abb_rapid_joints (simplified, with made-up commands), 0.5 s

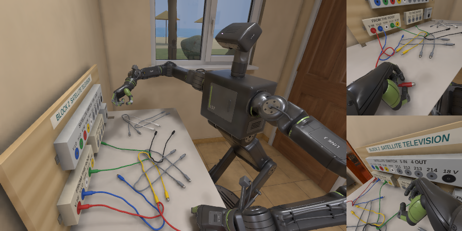R joints 109 88 -107 110 -62 37 -149, 465 -296 208, 6 76 -64, 100 -8 0, 10, tips 17 29 107, 18 65 108, 6 43 74, -10 40 66, -22 39 60. L joints 32 79 -53 107 118 -47 -25, 361 264 0, -32 -38 -87, -77 63 0, 8, tips 16 -31 106, 19 -63 107, 6 -45 63, -10 -43 56, -22 -41 51. Torso joints 371. Base. Camera 665 529 574, -46 -77 -45, -87 50 3
T_ROB_R: MoveAbsJ [109.1,88.3,-106.9,110.3,-61.7,37.4,-148.7], v10, fine, tool0;
T_ROB_R: g_MoveTo 10.1;
T_ROB_R: Set_thumb [17.4,29.0,106.6];
T_ROB_R: Set_index [17.5,64.7,107.8];
T_ROB_R: Set_middle [6.5,43.4,74.3];
T_ROB_R: Set_ring [-10.1,40.4,65.9];
T_ROB_R: Set_little [-21.5,38.8,59.8];
T_ROB_L: MoveAbsJ [32.4,78.6,-53.4,107.2,118.5,-47.3,-25.0], v10, fine, tool0;
T_ROB_L: g_MoveTo 7.7;
T_ROB_L: Set_thumb [16.3,-31.4,106.2];
T_ROB_L: Set_index [19.0,-63.1,107.3];
T_ROB_L: Set_middle [6.3,-45.0,62.8];
T_ROB_L: Set_ring [-10.1,-43.2,55.7];
T_ROB_L: Set_little [-21.7,-41.2,51.3];
Set_torso [371.4];
Set_base [0.0,0.0,0.0];

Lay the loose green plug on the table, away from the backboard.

T_ROB_R: g_MoveTo 10.3;
T_ROB_R: Set_thumb [17.5,28.9,106.6];
T_ROB_R: Set_index [17.4,64.5,107.7];
T_ROB_R: Set_middle [6.4,43.5,74.5];
T_ROB_R: Set_ring [-10.1,40.5,65.7];
T_ROB_R: Set_little [-21.2,38.7,59.9];
T_ROB_L: MoveAbsJ [36.8,82.3,-49.5,111.5,119.9,-52.3,-18.6], v150, fine, tool0;
T_ROB_L: g_MoveTo 9.2;
T_ROB_L: Set_thumb [17.3,-29.4,106.2];
T_ROB_L: Set_index [18.0,-64.1,107.3];
T_ROB_L: Set_middle [6.3,-44.0,68.8];
T_ROB_L: Set_ring [-10.0,-40.8,63.1];
T_ROB_L: Set_little [-21.7,-39.1,56.6];
Set_base [0.1,0.0,0.0];
